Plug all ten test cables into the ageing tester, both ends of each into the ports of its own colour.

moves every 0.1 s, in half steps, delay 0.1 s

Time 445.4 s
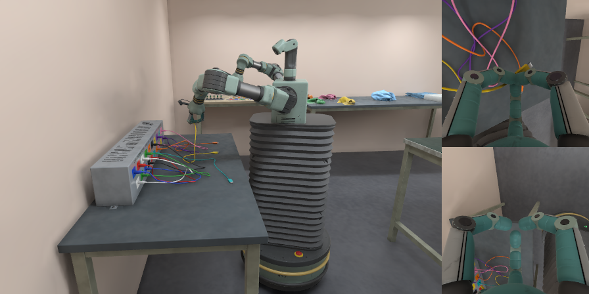C518 R520558747468593521577538449013t500486632i512507632m487508633e599523765 L459586628470584544451446569000t500505633i507497634m494497634e496523536

L452522501500452502500
L452524501502452502500
L454528500500452502500
L454530502500452502500e479508555
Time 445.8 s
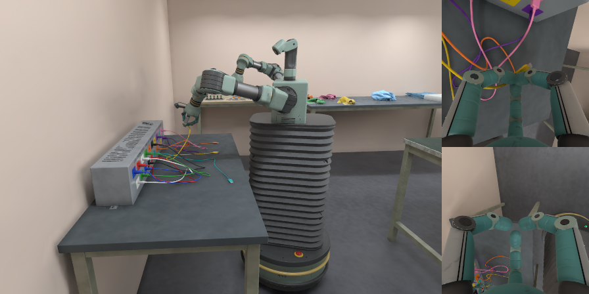C518 R520558747468593521577538449013t500486632i512507632m487508633e599523765 L450590628458584534435446553000t500505633i507497634m494497634e493524542

L458534502500452502500
L460536502500452502500
L464540499500452502500
L466542501500454502500
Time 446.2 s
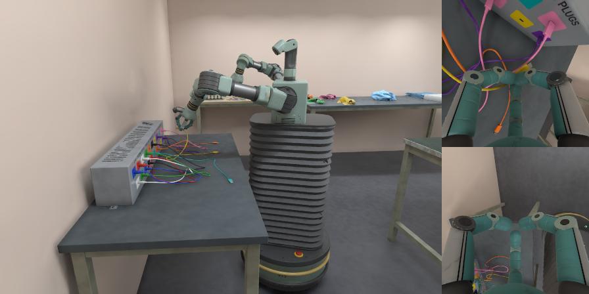C518 R520558747468593521577538449013t500486632i512507632m487508633e599523765 L442595628450584523424445535000t500505633i507497634m494497634e491526549

L468544500500454502500
L470540500500454502500
L472536500500452502500
L472534500500454502500
